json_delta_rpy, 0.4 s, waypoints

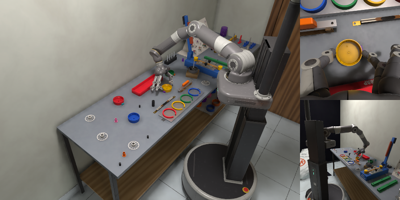R 512 -289 836, -37 34 -87, 66 75 2, 77, tips 0 -54 176, 30 119 162, 0 46 178, -30 119 162. Base. Camera 355 1282 1949, 14 -77 -62, -98 -18 0

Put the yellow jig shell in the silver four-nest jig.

{"arm": {"position": {"x": -5.9, "y": 12.4, "z": 38.1}, "rotation": {"roll": 0.0, "pitch": -0.1, "yaw": 9.0}, "grip": 0.41, "thumb": {"thumb_x": 0.0, "thumb_y": 10.8, "thumb_z": -1.0}, "index": {"index_x": 0.0, "index_y": -13.0, "index_z": 8.6}, "middle": {"middle_x": 0.0, "middle_y": -13.9, "middle_z": -2.0}, "ring": {"ring_x": 0.0, "ring_y": -13.0, "ring_z": 8.6}}}
